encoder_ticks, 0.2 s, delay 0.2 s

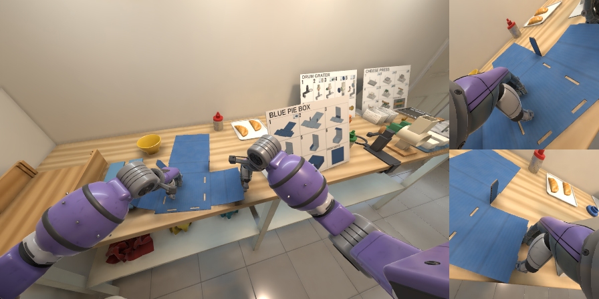R joints 45 30 -26 111 26 -98 49, 470 -177 30, -22 15 -96, 94 -25 -25, 46, tips 13 17 124, 19 77 125, 4 78 125, -13 78 122. L joints 62 36 -58 105 32 -69 38, 511 81 18, -1 0 -100, -94 35 1, 42, tips 15 -18 125, 21 -74 125, 4 -76 125, -12 -76 121. Torso joints 471. Base. Camera 146 -21 508, 73 -18 -66, -24 -97 0
2559,2390,1751,3313,2345,931,2606,46,13,17,124,19,77,125,4,78,125,-13,78,122,2757,2456,1394,3247,2408,1268,2476,42,15,-18,125,21,-74,125,4,-76,125,-12,-76,121,471,0,0,2048

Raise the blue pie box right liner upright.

2573,2411,1763,3324,2424,971,2509,49,23,14,125,22,78,125,4,78,125,-12,78,122,2754,2447,1383,3221,2419,1269,2465,46,15,-18,125,22,-85,126,4,-74,126,-12,-76,121,470,0,0,2048
